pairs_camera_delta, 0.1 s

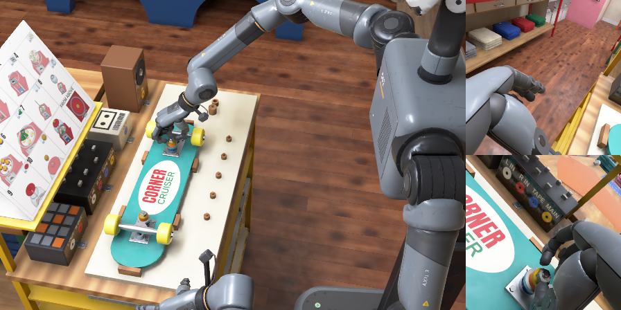R -187 -44 1738, 0 69 72, -100 5 -6, 12, tips 17 27 107, 26 66 109, 6 44 75, -13 40 67. L -154 321 1281, -36 2 93, 80 -51 32, 96, tips 17 13 122, 29 -106 123, 6 -107 125, -18 -107 121. Camera 1313, 1 -69 -72

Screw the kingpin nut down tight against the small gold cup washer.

R: position x=+0 y=-1 z=+1 grip=-1 thumb thumb_x=+0 thumb_y=+0 thumb_z=+0 index index_x=+0 index_y=+0 index_z=+0 middle middle_x=+0 middle_y=+0 middle_z=-1 ring ring_x=+0 ring_y=+0 ring_z=+0 | L: position x=+0 y=+0 z=+0 rotation rx=+0.0 ry=-0.1 rz=-0.1
